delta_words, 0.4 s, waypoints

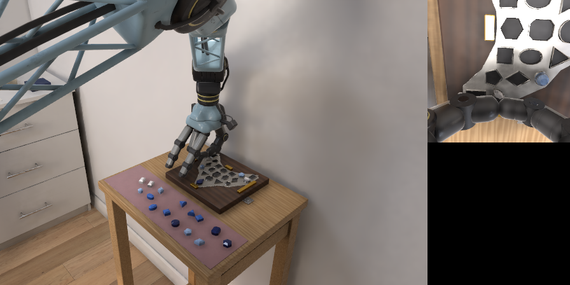R -2 537 896, 1 100 1, -72 1 -70, 0, tips 0 -11 155, 30 119 162, 0 9 157, -30 119 161. Camera 1449, 2 48 88, 100 -3 0

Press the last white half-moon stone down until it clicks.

R left 1 down 11 tipaway 0t500500502i500497502m500497501r500497503
